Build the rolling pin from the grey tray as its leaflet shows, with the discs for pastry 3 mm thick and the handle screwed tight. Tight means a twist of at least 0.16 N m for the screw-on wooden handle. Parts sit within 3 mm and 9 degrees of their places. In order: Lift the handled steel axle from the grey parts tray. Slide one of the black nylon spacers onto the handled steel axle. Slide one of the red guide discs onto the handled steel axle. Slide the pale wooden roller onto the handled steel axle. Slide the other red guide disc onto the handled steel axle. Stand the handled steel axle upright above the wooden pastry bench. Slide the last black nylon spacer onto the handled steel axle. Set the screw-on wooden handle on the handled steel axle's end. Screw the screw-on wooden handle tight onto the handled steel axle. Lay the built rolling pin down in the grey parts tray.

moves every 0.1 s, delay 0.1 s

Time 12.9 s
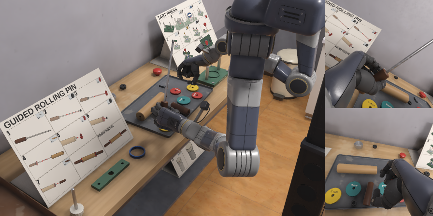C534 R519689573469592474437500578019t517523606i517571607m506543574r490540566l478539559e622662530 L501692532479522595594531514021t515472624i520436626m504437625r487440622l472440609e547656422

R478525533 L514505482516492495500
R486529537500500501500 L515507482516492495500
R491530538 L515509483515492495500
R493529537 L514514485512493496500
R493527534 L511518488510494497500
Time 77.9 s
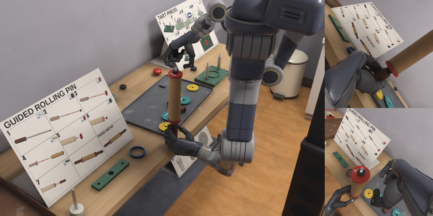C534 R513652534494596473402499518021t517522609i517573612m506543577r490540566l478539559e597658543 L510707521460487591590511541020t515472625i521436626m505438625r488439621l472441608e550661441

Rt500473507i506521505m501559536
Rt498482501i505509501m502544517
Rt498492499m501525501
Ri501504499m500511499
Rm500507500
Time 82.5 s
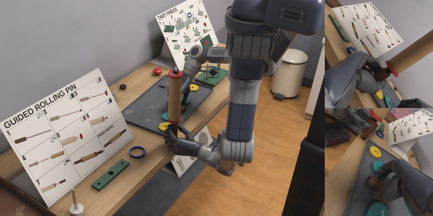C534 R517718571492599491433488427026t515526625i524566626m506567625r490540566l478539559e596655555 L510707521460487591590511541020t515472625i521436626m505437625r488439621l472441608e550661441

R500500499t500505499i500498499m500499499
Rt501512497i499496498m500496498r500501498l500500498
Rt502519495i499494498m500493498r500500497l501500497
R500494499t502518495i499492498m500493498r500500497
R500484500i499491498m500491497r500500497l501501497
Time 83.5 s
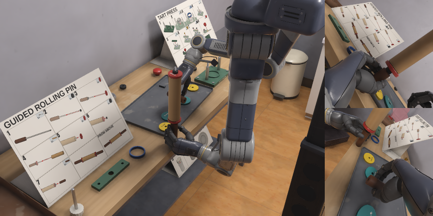C534 R516704570489599496432490427022t515528624i523565625m507565625r490540559l479540554e599656553 L510707521460487591590511541020t516472625i521436626m505437625r488439621l472441608e550661441

R501466483514505508500
R500467483515505508500
R500468484515505509500r500501499l500501499
R500469484515505509500
R500469484515505509500
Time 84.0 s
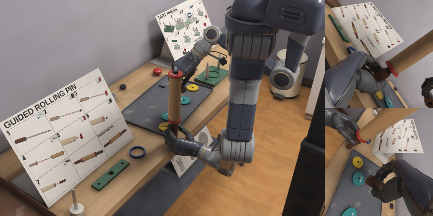C534 R516685563474594524426497433022t515528624i523565625m507565625r490541557l478542551e610661541 L510707521460487591590511541020t515472625i521436626m505437625r488439621l472441608e550661441

R500469484515505509500r499501499
R500470484516505509500
R500470485516505509500
R500470485515505508500 Lm500506497r500503499
R500471484515505508500
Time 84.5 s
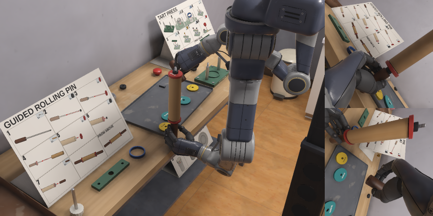C534 R516668556463577553420503440022t516528624i523565625m507565625r490542556l478542551e619662534 L510707521460487591590511541020t515472625i521436626m505437625r488439621l472441608e550661441

R500471485515505509500
R500470485515505509500
R500470485516505509500
R499470484516505509500
R499471483516505509500
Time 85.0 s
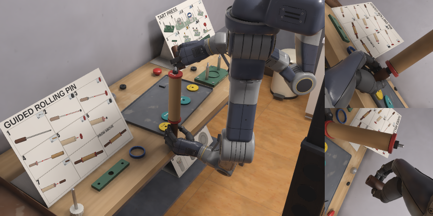C534 R515651548458552575414504449022t516528624i523565625m507565625r490542556l478542551e622662533 L510707521460487591590511541020t515472625i521436626m505437625r488439621l472441608e550661441

R498473481516505509500
R497476478515505509500
R496480475515505509500
R495483472516505508500
R495487469515505508500
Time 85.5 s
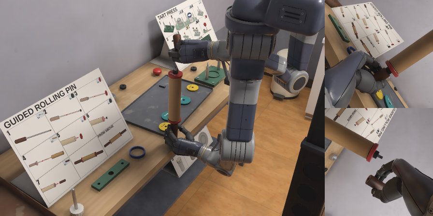C534 R513636536460521589409502458022t516528624i523565625m507565625r490542556l478542551e615662536 L510707521460487591590511541020t515472625i521436626m505437625r488439621l472441608e550661441

R494489466514505508500
R495493468511504506500
R497498474505502503500
R499500483501500501500
R500500493
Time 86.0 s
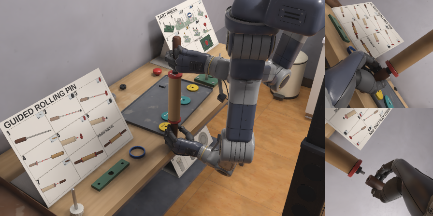C534 R511632520465500594406500465022t516528624i523565625m507565625r490542556l478542551e600659536 L510707521460487591591511541020t515472625i521436626m505437625r488439621l472441608e550661441

hold
hold
hold
R500502501i499491497r500501500
R500504501501500501500
R500505501
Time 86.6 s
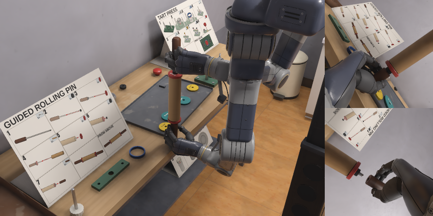C534 R511632520464500593407499464022t516528624i523565625m507565625r490543556l478542551e598659536 L510707521460487591590511541020t515472625i521436626m505437625r488439621l472441608e550661441

R500505501501500501500
R501503500
R501502500
R501503499
R501504499
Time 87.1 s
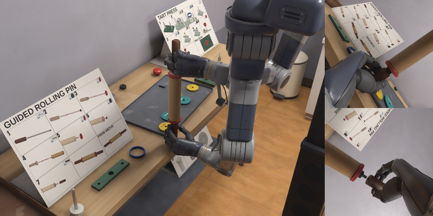C534 R510634520464498593407499464022t516528624i524565625m507565625r490543556l478542551e600660536 L510707521460487591590511541020t515472625i521436626m505437625r488439621l472441608e550661441

R501505500
R501505500
R501505500
R501505500
Ri499492498m499491496
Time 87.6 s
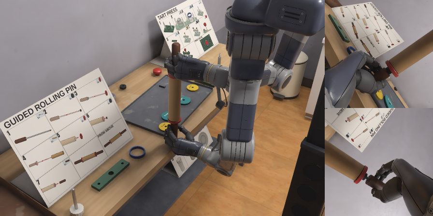C534 R510637520464498593407499464022t516528624i524565625m507565625r490543556l478542551e601660536 L510707521460487591590511541020t515472625i521436626m505437625r488439621l472441608e550661441

hold
R500501500
Li500519493l499501500
Rt501513497i499494499m500493498
Rt500504499i500498499m500498499
Rt500499500i500501500m500501500
Rt500498500i500502500m500502500
Rt500497500i500503500m500503500
Rt501496500i500504500m500504500
